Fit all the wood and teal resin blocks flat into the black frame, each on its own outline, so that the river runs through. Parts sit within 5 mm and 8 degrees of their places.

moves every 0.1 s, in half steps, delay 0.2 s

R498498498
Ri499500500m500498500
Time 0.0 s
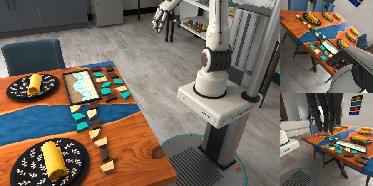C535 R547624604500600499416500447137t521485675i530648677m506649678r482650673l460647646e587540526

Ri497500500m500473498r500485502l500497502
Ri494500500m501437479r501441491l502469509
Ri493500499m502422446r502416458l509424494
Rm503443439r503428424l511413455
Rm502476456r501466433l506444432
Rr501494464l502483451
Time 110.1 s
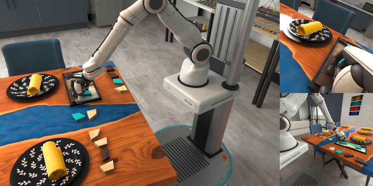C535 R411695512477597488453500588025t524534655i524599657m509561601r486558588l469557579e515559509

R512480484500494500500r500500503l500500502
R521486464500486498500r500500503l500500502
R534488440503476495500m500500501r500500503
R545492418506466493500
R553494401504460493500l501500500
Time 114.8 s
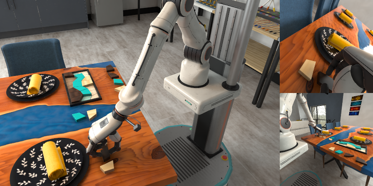C535 R465698415502600501405502468013t525541655i525590656m509561598r486557588l470557579e538554481

R499468504500498500500i501493497m500500496r499501496l500500497
R495468513500498502500m500500496r499501496l500501497
R488468528m500501496r499501496l500501497
R474478553498498502500
R460486577500496502500m500502498r500502498l500501498
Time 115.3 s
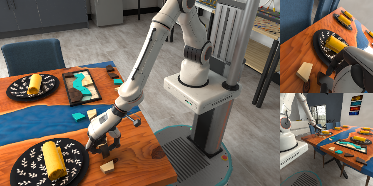C535 R463691418501600500406501467013t525541655i525590656m509561592r486558582l469558574e541551486

R450492595
R445494607
R444496610m500501499r499502499
R444496612
R442496610502502500500
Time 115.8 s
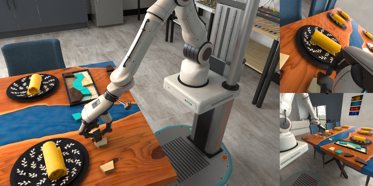C535 R451689440500600500406500465014t525541655i525590656m509563590r486560580l469559573e537547498

R442500612502506500500
R442498610
R444498610500504502500
R443496608500506502500
R444496610500506502500
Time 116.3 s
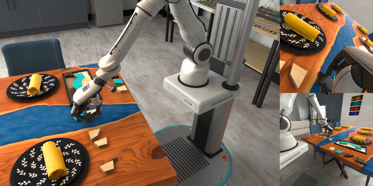C535 R435689470501600500406500467014t525541655i525590656m509564589r485561580l469560572e530548509

R442494610502504502500
R442496610502504502500
R443496608
R442496610500500502500
R442496610500498502500
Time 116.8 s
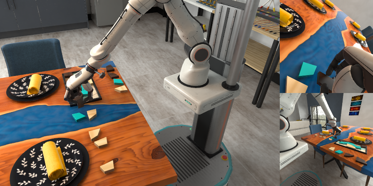C535 R420689499500600499404499471014t525541655i525590656m509564589r485561580l469560572e522552520

R443498606502496502500
R440498610504496501500
R444500604
R450500595502498500500
R459502583502498498500
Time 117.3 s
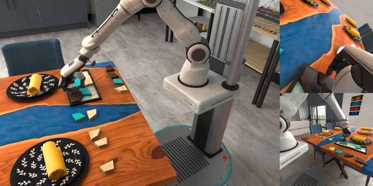C535 R403689529500600499405500468014t525541655i525590656m509564589r485561580l469560572e512562534

R470506559
R482508535502502500500
R493504515
hold
hold
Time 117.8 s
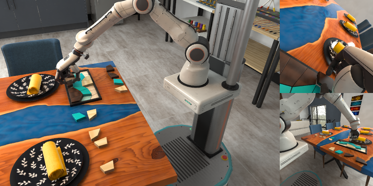C535 R394691546502600500406502467014t525541655i525590656m509564589r485561580l469560572e507570540

hold
hold
hold
R503496497
hold
hold
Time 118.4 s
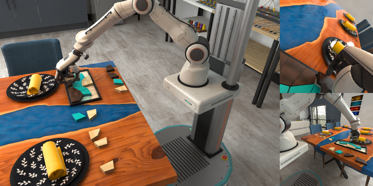C535 R394691546502600500405502467014t525541655i525590656m509564589r485561580l469560572e507569540

hold
R502498498
R500500498500502500500
R500504498
R502506498
R504506499
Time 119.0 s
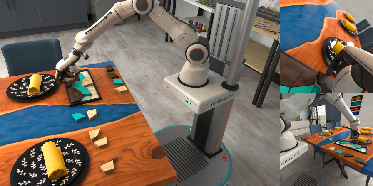C535 R394692545502600500405502468014t525541655i525590656m509564589r485561580l469560572e506570540

R504504499
R506504499
hold
R504500501
R502502500
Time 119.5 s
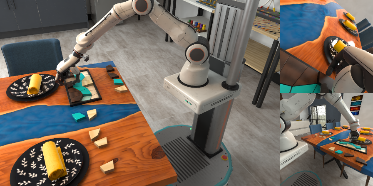C535 R395694545502600500405502468014t525541655i525590656m509564589r485561580l469560572e506570540

R502504498
R502504498
R502504498
hold
Rt500509496i501493498
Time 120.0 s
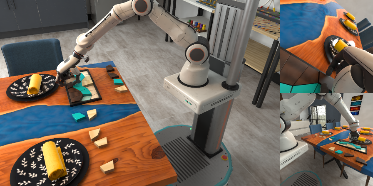C535 R395696545502600500405502468014t525541655i525590656m509564589r485561580l469560572e506571540

hold
hold
Rt500505498i501495498
Rt500501500i500498499
Rt500499500i500500499
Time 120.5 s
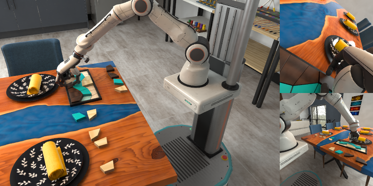C535 R395696545502600500405502468014t524542654i524591657m509564589r485561580l469560572e506571540

Rt500498500i500501499
Rt500497500i500503500
Rt500495500i499506500m500499503r500499502l500499502
Rt499491501i499510500m500499508r501496505l501497504
Rt499493501m500499508r500497509l501497508
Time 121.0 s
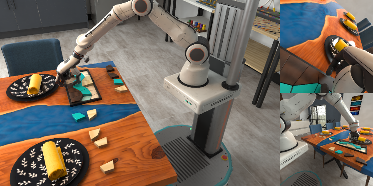C535 R395696545502600500405502468020t524538654i524595657m509563590r485560581l468559573e506571540

Rt499496500m500500509r500500506l501499505
Ri500501500m500500508r500499504l500499503
Rm500499507r500500503l501500502
Rl501500502
R504494501m500500502r500500503l501500502
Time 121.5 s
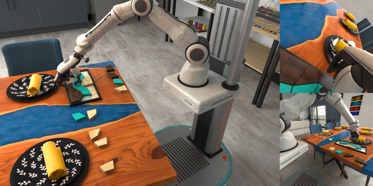C535 R395696545502600500405502468029t523532655i523601657m509562603r486557589l469556580e506571540

R504486501m500500501r500500503l500500502
R506478499500502502500l500500502
R519478498500508502500r500500502l500500502
R535480498500518502500
R562486496498534502500r500499501l501499501
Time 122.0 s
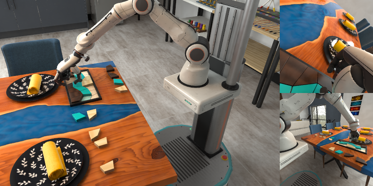C535 R397692545501600500404501473028t523532655i523601657m509562605r486558593l469556584e508568539

R588490493496548501500
R610494494498554500500
R623498493500554498500
R627502492503552497500
R627508492505552497500
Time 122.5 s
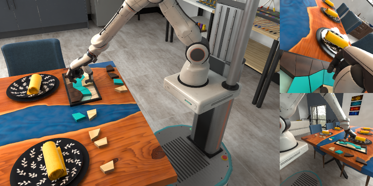C535 R419689544499600498401499514028t523532655i523601657m509562605r486557594l470555584e524551532

R631516493502556498500
R631516491500562498500
R626512494498568498500
R621512492499570496500
R610512492499568494500
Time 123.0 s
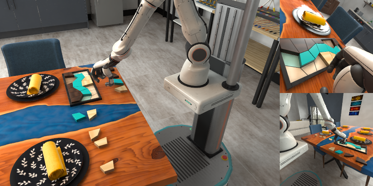C535 R456691542497600499428498570028t523532655i523601657m509562605r486557594l470555584e541541523

R592514492499558494500
R561520495497542493500
R535520498497526493500
R515512499499512494500
R502504498
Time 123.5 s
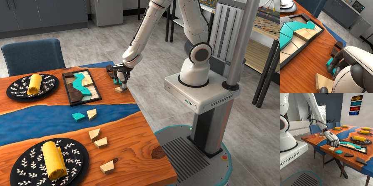C535 R473694541498600499462500592028t523532655i523601657m509562605r486557594l470555584e544541519

hold
hold
hold
hold
R498500502
hold
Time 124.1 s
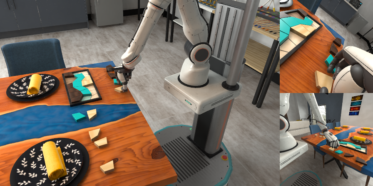C535 R474695541500600499463501593028t523532655i523601657m509562605r486557594l470555584e543541518

hold
R500500500
hold
hold
R502502500
R503506503
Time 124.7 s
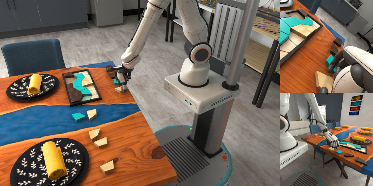C535 R473695541500600499463501593028t523532655i523601657m509562605r486557594l470555584e542541519

R503512503
R502516500
R500512500
hold
hold
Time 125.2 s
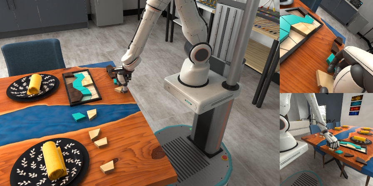C535 R474698541500600499463501593028t523532655i523601657m509562605r486557594l470555584e539543518

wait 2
Rt501506500i500497500
Rt501507500i500495500
Ri500495500
Rt500501500i500498500
Rt500501499i500497499m500500499r500500499
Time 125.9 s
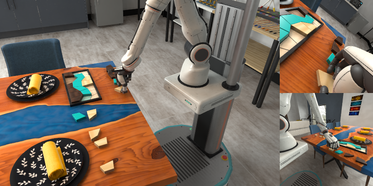C535 R474698541500600499463501593023t524537655i523598657m509562605r486557594l470555584e539542518

Rt500504498i501494498m500500496r500500496l500501497
Rt501507497i502492496m500499495l501501496
Ri501493497m500500495r500500496
Rt501509497i501492497m500500495r500500496l501501496
R500494500m500500496r500500496
R500486500m500500496r500501496l501501497
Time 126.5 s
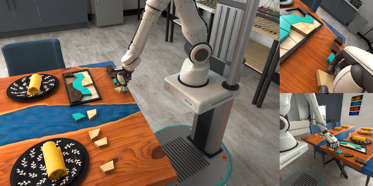C535 R474698541500600499463501593023t524536655i524598656m509562599r486557589l470556580e539543518

R502474500m500500496r500501496l500501497
R500468500
R487468501m500500496r500501496l500501497
R469472503500498500500
R443480506m500501497r499501497l500501497
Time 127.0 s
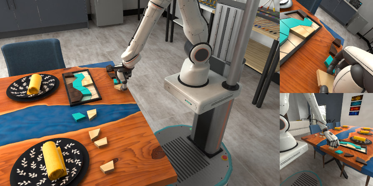C535 R472692541500600499463501593023t524536655i524598657m509562593r486558583l470558575e545540519

R423490507
R402494509500502498500m500502498r499502498
R392496508
R389498510
R395500511
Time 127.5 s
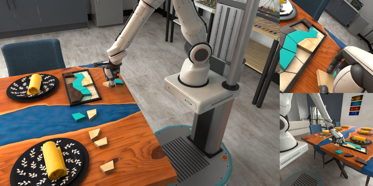C535 R450689543502600499463502593024t524536655i524598657m509564589r486560580l469559572e533545519

R404502509
R419504506
R448508505
R470508504
R489504502
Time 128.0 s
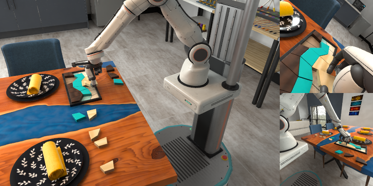C535 R426691545502600499463502593024t524536655i524598657m509564589r486560580l469559572e518556520

hold
hold
R502498500500500502500
hold
R502498500
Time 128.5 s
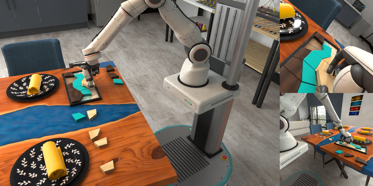C535 R424692545501600499463501593024t524536655i524598657m509564589r486560580l469559572e517556520

R502500498
R502502498
R502506500
R502508500
R500506500
R498504500
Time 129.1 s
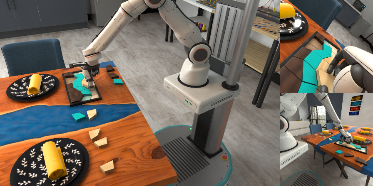C535 R424693545501600499463501593024t524536655i524598657m509564589r486560580l469559572e516557520

R498502500
R500502500
R500502500
R502504500
R502504500
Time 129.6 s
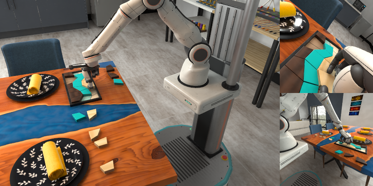C535 R424694545501600499463501593024t524536655i524598657m509564589r486560580l469559572e515558520

hold
hold
R502498500
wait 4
R504496501
hold
hold
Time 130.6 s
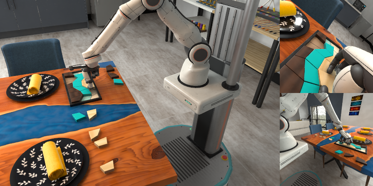C535 R424695545501600499463501593024t524536655i524598657m509564589r486560580l469559572e515558520

hold
Rt500504499i501496499
Rt499500500i500499500
Rt500499500i500501500
Rt500498500i500502500
Rt500497500i500503500
Rm500498507r500497504l500499502
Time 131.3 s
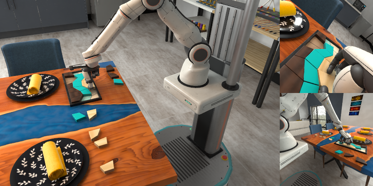C535 R424695545501600499463501593026t524535655i524599657m509564589r486560580l469559572e515558520

Rm500497510r500498509l501497508
Rm500499512r500500507l501498505
R502494498m500500509r500500505l502497505
R502484498m500501506r500500503l501498504
R506480493
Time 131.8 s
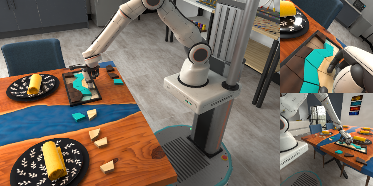C535 R424695545501600499463501593028t524532655i524601657m509562603r486558588l470555579e515558520

R508482483500498500500m500500502r500500503
R515488460500498502500r500500503l500500502
R521490435499500504500r500500503l500501502
R529494410499500506500
R534498393497498505500
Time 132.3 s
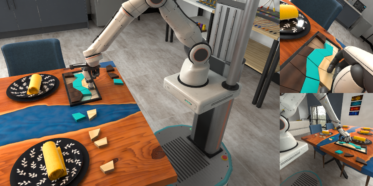C535 R426691537499600499462501593028t524532655i524601657m509562605r486558592l470555584e519555516

R536498387497498505500
R538498386497498505500
R537498383495496505500
R538500386495496505500
R536500385495496505500
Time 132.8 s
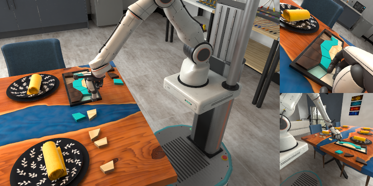C535 R435691506492600497460500592028t524532655i524601657m509562605r486558593l469555584e525552504

R539500384494496507500
R537500383494496507500
R538502386495496505500
R536502385495496505500
R536500385495494505500
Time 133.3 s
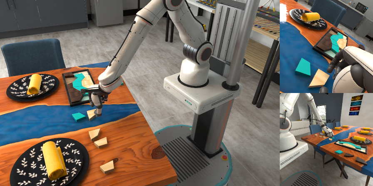C535 R445691475486599494458499591028t524532655i524601657m509562605r486558593l469555584e531553491

R536502385495494505500
R536504385492496506500
R535506391492496506500
R532506405495496505500
R523510425495496503500
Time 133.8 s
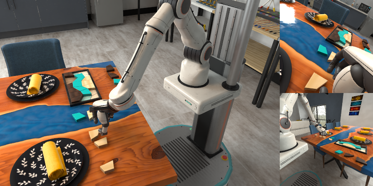C535 R454692444479597490455499589028t524532655i524601657m509562605r486558593l469555584e536558478

R515516452495498503500
R507516477
R502508492
hold
hold
